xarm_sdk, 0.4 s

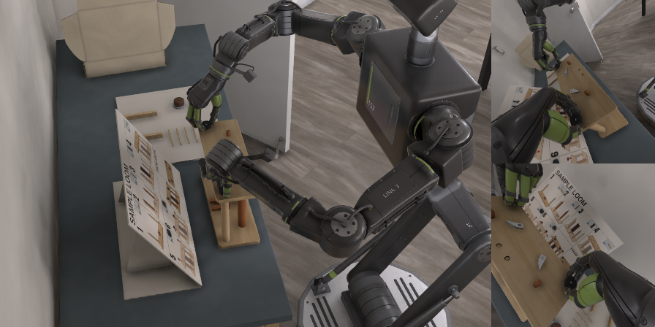R 481 -248 201, -1 1 -100, 95 32 0, 18, tips 14 31 124, 24 64 125, 5 64 124, -9 41 58, -21 40 52. L 499 9 202, 1 0 -100, 8 100 0, 18, tips 16 -30 124, 25 -62 125, 6 -64 125, -10 -41 57, -21 -41 52. Base. Camera 779 1195 1410, -20 -71 -68, -96 28 0
right.set_servo_cartesian([480.8, -247.6, 201.0, -179.7, -0.7, 108.7])
right.set_gripper_position(159)
right.move_thumb(14.5, 31.4, 123.8)
right.move_index(24.4, 64.2, 124.8)
right.move_middle(5.2, 64.4, 124.4)
right.move_ring(-9.4, 40.8, 57.6)
right.move_little(-21.3, 40.3, 52.4)
left.set_servo_cartesian([498.8, 9.1, 202.3, 179.8, 0.4, 175.3])
left.set_gripper_position(157)
left.move_thumb(16.4, -30.2, 124.1)
left.move_index(24.6, -62.1, 125.0)
left.move_middle(6.3, -63.9, 125.2)
left.move_ring(-10.1, -40.8, 57.0)
left.move_little(-21.4, -40.6, 51.7)
base.move(0.0, 0.0, 0.0)

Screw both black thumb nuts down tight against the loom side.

right.set_servo_cartesian([481.9, -247.8, 200.5, -179.8, -0.1, 70.9])
right.set_gripper_position(36)
right.move_thumb(15.9, 38.7, 121.8)
right.move_index(23.6, 60.3, 123.8)
right.move_middle(5.6, 60.4, 123.4)
right.move_ring(-10.4, 41.7, 56.8)
right.move_little(-21.0, 40.4, 52.3)
left.set_servo_cartesian([500.3, 10.4, 202.0, 179.9, 0.3, 140.9])
left.set_gripper_position(32)
left.move_thumb(16.5, -38.3, 122.1)
left.move_index(23.6, -58.2, 124.0)
left.move_middle(6.3, -59.5, 123.7)
left.move_ring(-10.2, -41.1, 56.7)
left.move_little(-21.0, -41.0, 51.2)
